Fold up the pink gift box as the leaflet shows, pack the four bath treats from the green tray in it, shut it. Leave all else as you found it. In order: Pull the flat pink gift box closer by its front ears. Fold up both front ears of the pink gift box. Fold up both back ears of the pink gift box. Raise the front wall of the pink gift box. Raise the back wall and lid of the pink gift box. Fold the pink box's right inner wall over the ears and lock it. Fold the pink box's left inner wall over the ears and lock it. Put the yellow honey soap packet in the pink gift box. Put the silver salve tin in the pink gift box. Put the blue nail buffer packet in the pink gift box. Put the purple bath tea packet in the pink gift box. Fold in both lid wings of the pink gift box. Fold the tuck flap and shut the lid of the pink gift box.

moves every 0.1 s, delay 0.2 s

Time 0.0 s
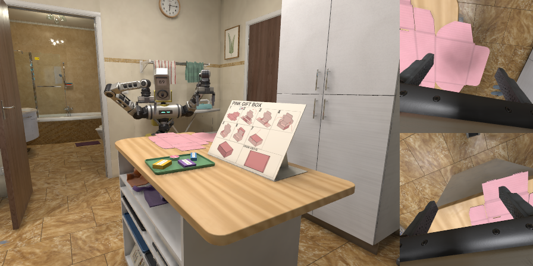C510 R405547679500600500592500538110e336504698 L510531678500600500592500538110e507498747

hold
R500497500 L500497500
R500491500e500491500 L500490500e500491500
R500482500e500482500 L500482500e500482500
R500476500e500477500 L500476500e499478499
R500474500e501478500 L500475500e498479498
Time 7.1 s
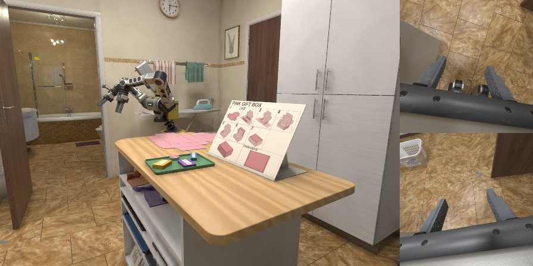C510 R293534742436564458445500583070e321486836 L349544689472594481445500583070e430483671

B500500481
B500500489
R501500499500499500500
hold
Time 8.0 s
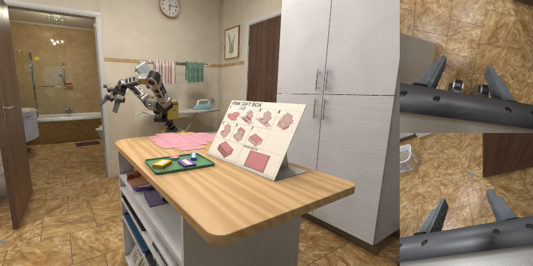C510 R290534752433564463452500587070e327486844 L341544695470594484452500588070e421483671

B524500500
B536500500
B546500499
B554500499
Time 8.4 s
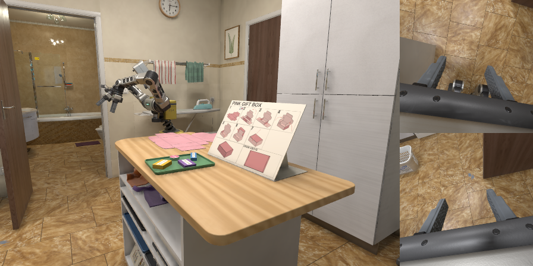C510 R284534749433564463452500587070e322486842 L336544692470594484452500588070e417483668

B560500500
B564500500
B566500499
B565500499
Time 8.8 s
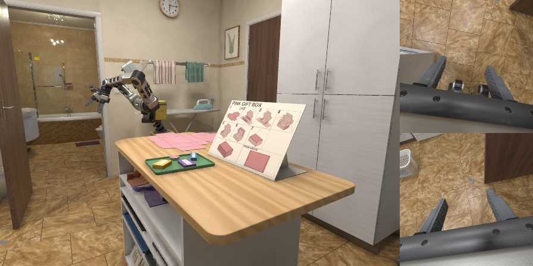C510 R263534738433564463452500588070e303486831 L314544681470594484452500588070e397483658

B562500500
B556500500
B549500500
B540500500
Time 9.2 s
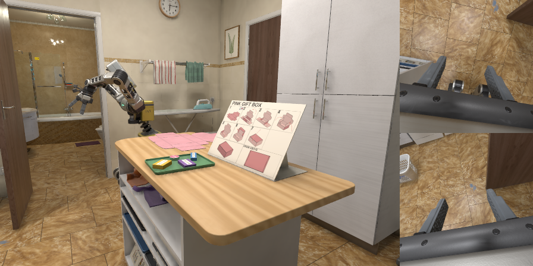C510 R239534725433564463452500588070e278486818 L290544668470594484452500588070e372483644

B530500500
B518500499
B507500500
B503500503
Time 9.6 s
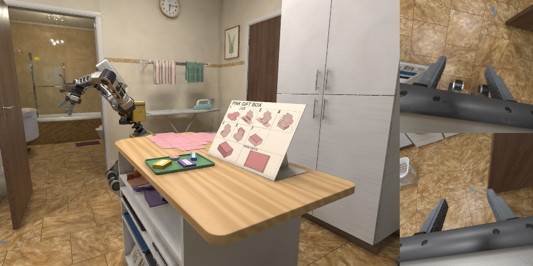C510 R224534717433565463452500588070e262486809 L275544660470594484452500588070e356483636

B506500508
B513500513
B518500518
B523500523
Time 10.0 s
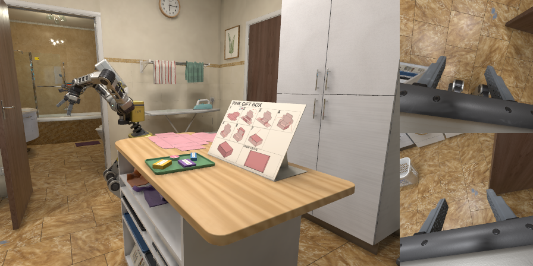C510 R223534714433564462451500587070e259486807 L275544658470594483451500587070e355483634

R500500499 B528501529
L500500499 B532501534
B536501538
B540502542
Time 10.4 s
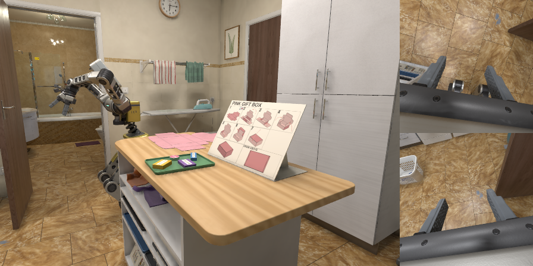C510 R216534699436564457444500583070e247486796 L272544647472594481445500583070e354483630

B545502547
L500501499 B549502551
B552502555
B555503559
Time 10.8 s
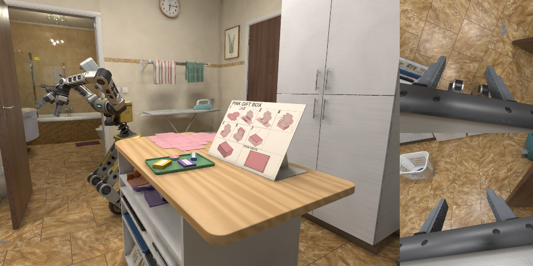C510 R208534672443564449434500575070e227486773 L271544628474594477434500575070e354483622

R501500499 B558504563
B562504566
B565504568
B567504570
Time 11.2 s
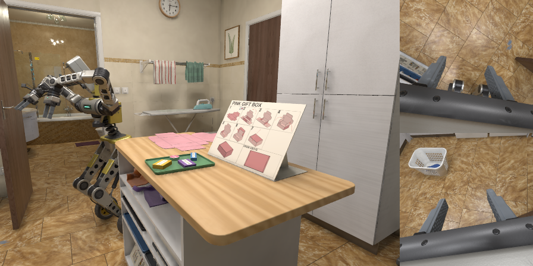C510 R203534634453564440421500562070e204486738 L273544602479594473422500562070e355483611

L501500500 B569505573
B571505576
B572505577
B573505578
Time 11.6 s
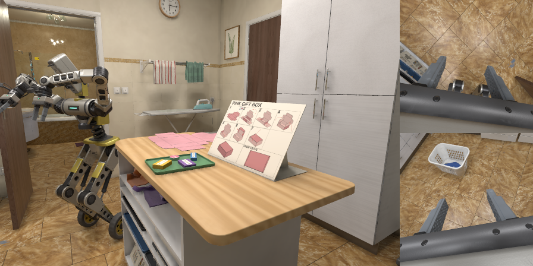C510 R206534588467564431410500543070e185486690 L281544571485594469410500544070e359483599

B574506579
B575506580
B576506580
B576505580
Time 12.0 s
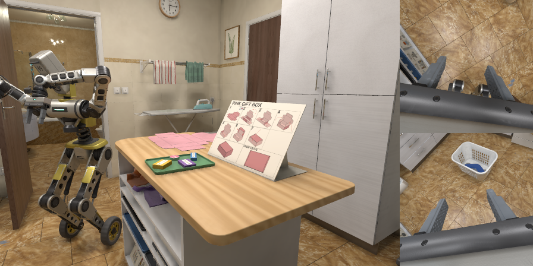C510 R220534540484564425402500521070e176486635 L297544541493594467402500522070e367483587

B575505580
B574505579
B573505578
B572505576
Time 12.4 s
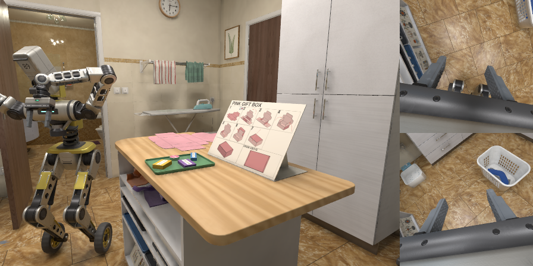C510 R246534496502565424400500497070e180486577 L320544515501594466400500498070e377483576

B570505575
B568505573
B566505570
B563504567
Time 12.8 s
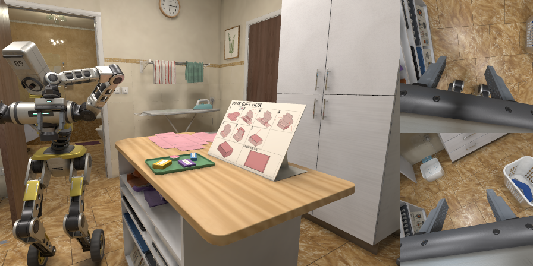C510 R280534460520565426403500474070e197486524 L348544497509594467403500475070e390483568

B560503564
L500500500 B557503561
B554503557
B551502554
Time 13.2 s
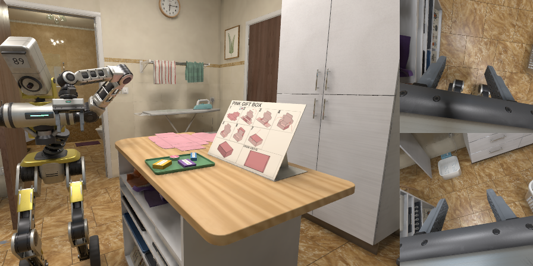C510 R315534437534564431410500456070e222486482 L374544486515594469410500456070e401483564

B547502550
B543502545
B538502541
B534501536
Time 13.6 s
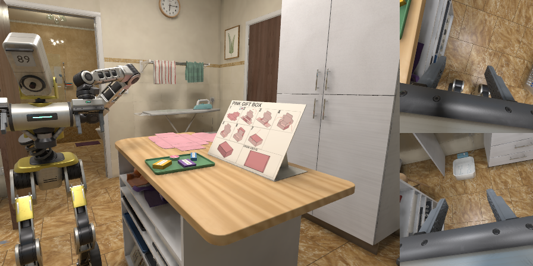C510 R346534423544565438418500442070e248486452 L397544481520594472418500443070e411483563

B530500532
R499500500 B525500527
B520500522
L499499500 B515501516
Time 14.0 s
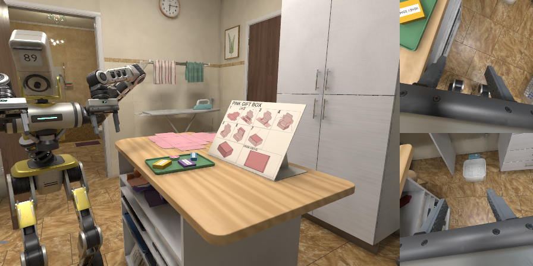C510 R368534417551564443425500434070e269486434 L412544480522594474425500434070e418483563

R499499500 B511500511
B506500506
B502500503
L499500500 B500500507
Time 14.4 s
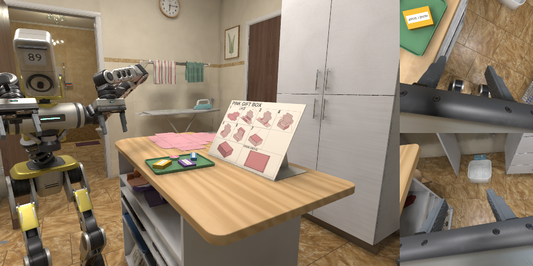C510 R377534415553564445428500430070e279486427 L419544479523594475428500431070e422483563

B499500515
B500500524
L501500501 B500500532
B500500540
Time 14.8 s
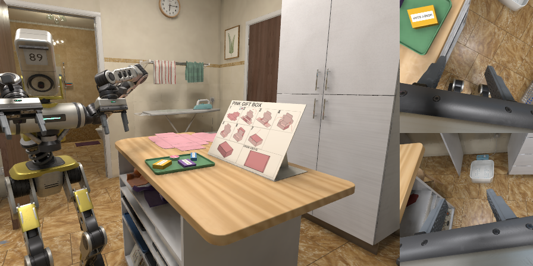C510 R380534417555564447430500428070e281486426 L420544483524594476430500429070e421483565

B500500547
R501500501 B501500553
B500500560
B500500565
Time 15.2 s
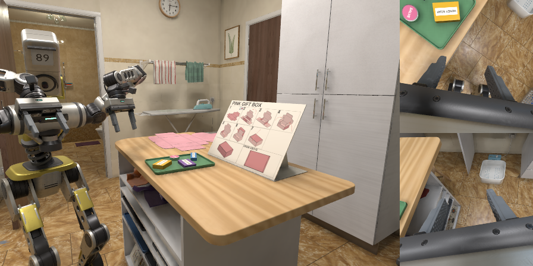C510 R394534426561564454440500420070e294486422 L425544496527594479439500420070e416483577

L500500501 B500500570
L500500501 B500500574
B500500578
B500500581
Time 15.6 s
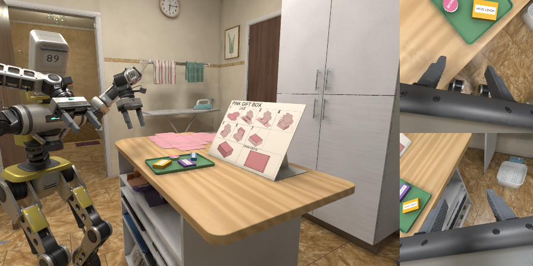C510 R414534443569564467457500410070e315486420 L430544518531594485456500410070e406483595

B500500583
B500500583
B500500583
B500500583
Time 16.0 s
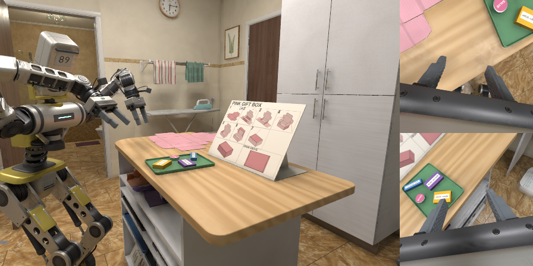C510 R432534470575564485480500402070e342486423 L430544546533594493480500402070e388483615

B500500582
B500500580
B500500576
B500500572
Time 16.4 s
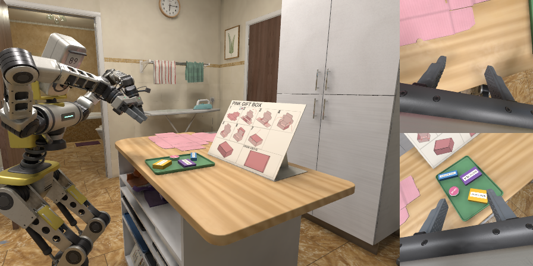C510 R444534500576564504505500400070e368486432 L423544574534594501504500400070e365483629

R500500500 B500500568
B500500563
B500500557
B500500550
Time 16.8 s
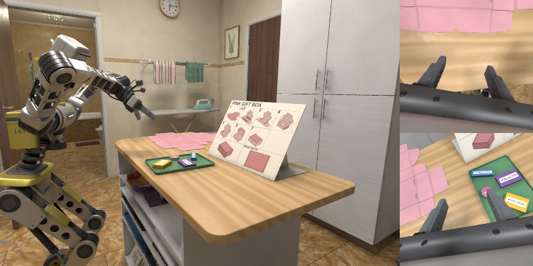C510 R448534527574564520526500403070e389486446 L412544595533594509526500403070e343483637

R500500499 L500500499 B500500543
B500500536
B500500528
L501500500 B500500520
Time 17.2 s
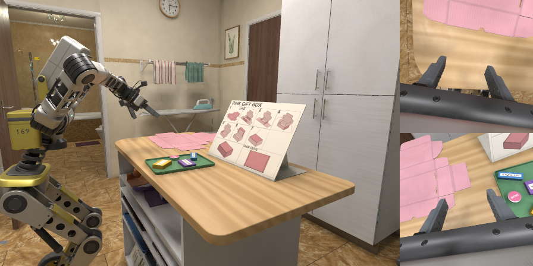C510 R447534546570564530540500408070e401486458 L401544608531594513539500408070e326483640

R500500499 B500500512
L501500499
hold
hold
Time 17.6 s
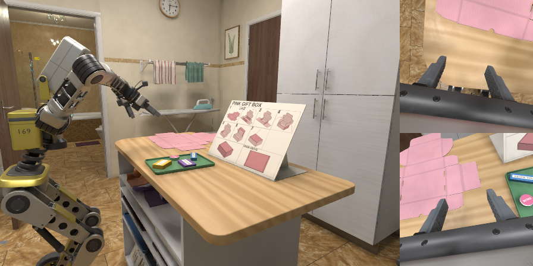C510 R446534553568564534545500410070e406486463 L397544612531594515544500410070e319483640

hold
R506516510496500510500 L511510517497500504500
R511531520491500521500 L522521534495500507500
R514538527489499525500 L527527543494500509500
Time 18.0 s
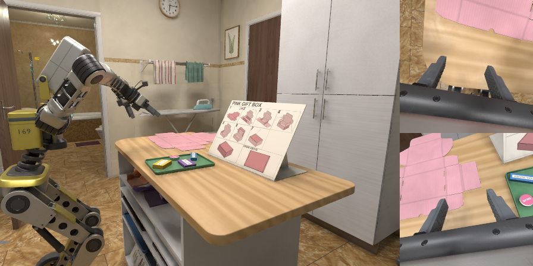C510 R446534553568566534545500410070e406486463 L398544612530594515544500410070e319483640

R513536525490499525500 L526525541494501509500
R512535523490500525500 L526523539494501509500
R512534524490500524500 L526524540494501509500
R511532522490500522500 L524523537495500508500
